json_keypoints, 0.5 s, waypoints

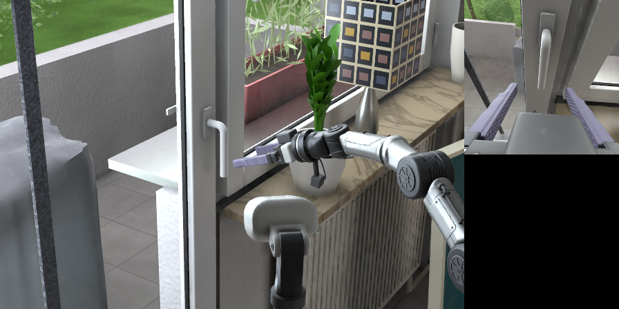R 746 -115 1114, 89 24 -39, 25 -97 -1, 80. Camera -442 948 1825, 70 -59 -41, -65 -76 1
{"arm": {"points": [638.7, -143.0, 1160.9, 732.8, -66.2, 1114.7, 758.3, -162.9, 1114.0]}}

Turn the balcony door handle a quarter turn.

{"arm": {"points": [654.0, -139.2, 1150.6, 749.6, -61.3, 1109.6, 776.0, -157.7, 1109.5]}}
